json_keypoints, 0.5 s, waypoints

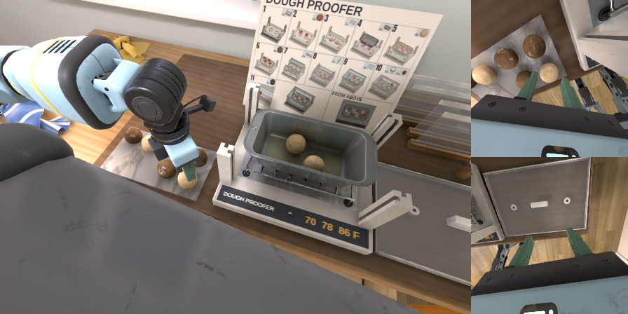R 432 -412 214, 10 2 -100, 18 -98 0, 66. L 347 231 86, -1 0 -100, -57 -82 1, 46. Base. Head 24 57. Camera 168 28 502, 50 22 -84, 40 -91 0
{"right": {"points": [420.8, -413.9, 333.6, 424.6, -369.6, 214.2, 440.2, -453.7, 214.1]}, "left": {"points": [348.4, 231.4, 206.4, 328.7, 204.1, 86.7, 366.0, 258.2, 86.2]}, "base": [0.0, 0.0, 0.000], "head": [0.416, 0.990]}

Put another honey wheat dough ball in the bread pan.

{"left": {"points": [348.1, 230.1, 161.0, 326.0, 199.4, 41.0, 369.5, 261.3, 41.0]}, "head": [0.415, 0.990]}
